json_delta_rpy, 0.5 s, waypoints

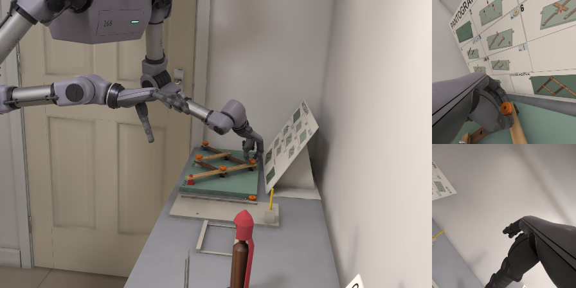R 351 -149 346, 70 8 -71, 60 48 64, 96, tips 15 -12 123, 26 105 124, 5 106 125, -16 106 122, -40 102 103. L 330 469 64, -1 -1 -100, -37 -93 1, 28, tips 15 -25 124, 22 -69 125, 5 -69 125, -11 -40 66, -27 -38 59. Base. Camera 1007 -1144 690, -44 84 -31, 88 48 6

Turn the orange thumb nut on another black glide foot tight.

{"right": {"position": {"x": 0.0, "y": 0.2, "z": 0.0}, "rotation": {"roll": 0.1, "pitch": 0.0, "yaw": 0.1}, "index": {"index_x": 0.0, "index_y": -0.1, "index_z": 0.0}, "middle": {"middle_x": 0.0, "middle_y": -0.1, "middle_z": 0.0}, "ring": {"ring_x": 0.0, "ring_y": -0.1, "ring_z": 0.0}}, "left": {"position": {"x": 1.6, "y": 0.3, "z": 1.1}, "rotation": {"roll": 0.8, "pitch": 0.1, "yaw": 60.8}, "grip": 0.30, "thumb": {"thumb_x": 0.0, "thumb_y": -0.1, "thumb_z": 0.0}, "index": {"index_x": -0.4, "index_y": -0.4, "index_z": 0.2}, "middle": {"middle_x": 0.0, "middle_y": -0.6, "middle_z": 0.2}, "ring": {"ring_x": -0.3, "ring_y": -0.7, "ring_z": -0.5}, "little": {"little_x": -0.3, "little_y": 0.1, "little_z": 0.1}}, "base": {"forward": -0.1, "left": -0.2, "turn_left": 0.0}}
